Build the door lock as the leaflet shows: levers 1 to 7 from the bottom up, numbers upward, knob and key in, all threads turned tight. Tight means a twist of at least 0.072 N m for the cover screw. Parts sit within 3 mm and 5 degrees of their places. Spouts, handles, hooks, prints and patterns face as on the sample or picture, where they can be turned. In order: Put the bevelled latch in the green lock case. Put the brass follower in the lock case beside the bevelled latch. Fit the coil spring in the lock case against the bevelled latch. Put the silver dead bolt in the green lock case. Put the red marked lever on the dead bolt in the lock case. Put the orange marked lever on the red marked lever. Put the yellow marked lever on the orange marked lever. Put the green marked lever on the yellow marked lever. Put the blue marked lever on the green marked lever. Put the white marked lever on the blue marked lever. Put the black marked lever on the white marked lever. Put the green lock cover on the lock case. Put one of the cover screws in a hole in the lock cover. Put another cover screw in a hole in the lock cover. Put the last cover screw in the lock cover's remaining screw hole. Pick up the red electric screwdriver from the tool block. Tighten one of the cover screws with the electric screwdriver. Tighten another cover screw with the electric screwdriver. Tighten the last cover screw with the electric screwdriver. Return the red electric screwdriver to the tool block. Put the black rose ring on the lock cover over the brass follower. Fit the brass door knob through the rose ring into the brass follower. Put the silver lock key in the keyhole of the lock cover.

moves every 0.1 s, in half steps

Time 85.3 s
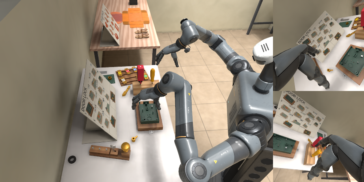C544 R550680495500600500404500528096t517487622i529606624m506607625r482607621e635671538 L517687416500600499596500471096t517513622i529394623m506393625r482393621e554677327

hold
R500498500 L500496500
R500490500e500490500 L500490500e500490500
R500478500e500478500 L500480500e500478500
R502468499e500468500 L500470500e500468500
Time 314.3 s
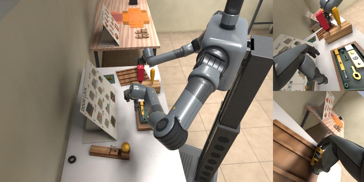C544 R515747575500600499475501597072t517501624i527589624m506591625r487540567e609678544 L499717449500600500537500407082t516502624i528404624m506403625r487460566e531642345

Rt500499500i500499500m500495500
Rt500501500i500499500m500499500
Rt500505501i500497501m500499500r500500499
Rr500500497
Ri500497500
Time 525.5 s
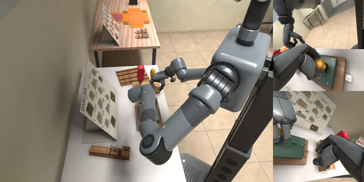C544 R537717481500600500408500538024t517526624i525567625m506567625r487540567e645687492 L524723441501600501435501424039t517482624i526427625m506427625r486457556e519656339

Lt500501500i500498500m500498500
Lt500502500i500498500m500498500
Lt500502500i500497500m500497500
Lt500507500i501492500m500492500r500501504
Lt500506500i501492500r500503506
Lr500503507
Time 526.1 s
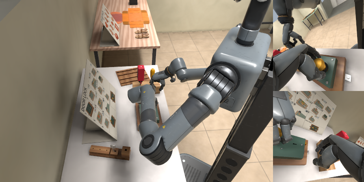C544 R537717481500600500408500538024t517526624i525567625m506567625r487540567e645687492 L524723441501600501435501424053t517488624i527419625m506419625r487458560e519656339

Li500498500r500501505
L498486501t500492500i499506500m500506500r500500505
L496458499500496500500t500486500i499511500m500512500
L481436493502478499500i499512500m500512500
L456424484502446501500t500498500i500502500m500502500
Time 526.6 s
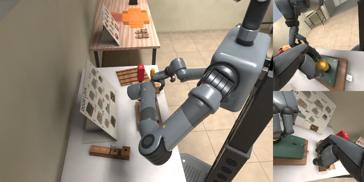C544 R537717481500600500408500538024t517526624i525567625m506567625r487540567e645687492 L522715440500600502441501420035t517479624i526427625m506427625r487460567e519652336

L434424474503418503500t501491498i500505499m500505498r500500498
L421430467503404503500t500498500i500504500m500503500r500500499
L418442463502398501500t500497500m500504500r500500501e549482446
L422456462502398501500t500495499i500504499m500503499r500500501e552514464
L421470457501396502500t500501500i500501500m500501500e550538479
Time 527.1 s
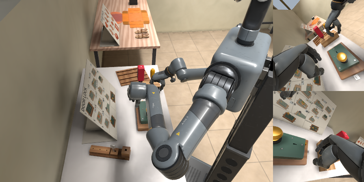C544 R537717481500600500408500538024t517526624i525567625m506567625r487540567e645687492 L502698432497600502524502403025t517474623i525432625m506432624r487460567e530644321

L421484450500396500500t500501500
L424496445499396498500m500499501
L428506440499394498500
L434516438499394498500
L442526436500396500500
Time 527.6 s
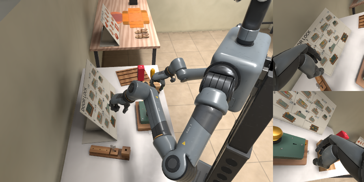C544 R537717481500600500408500538024t517526624i525567625m506567625r487540567e645687492 L482697417499600500594501466026t517475623i525432625m506432625r487460567e538660324

L451538433500396500500
L463552430499396498500e512556549
L476566426499396498500e517552549
L490580422500398500500e525552549
L498584428498408501500e526546547
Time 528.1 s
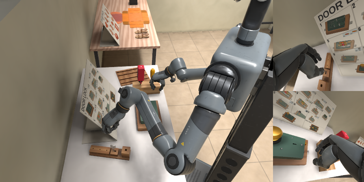C544 R537717481500600500408500538024t517526624i525567625m506567625r487540567e645687492 L473709399500600501586500551026t517475623i525432625m506432625r487460567e543675336

L501582439498424499500e523536541
L501570460498448499500
L501554483498476499500
L501534496
L502516499
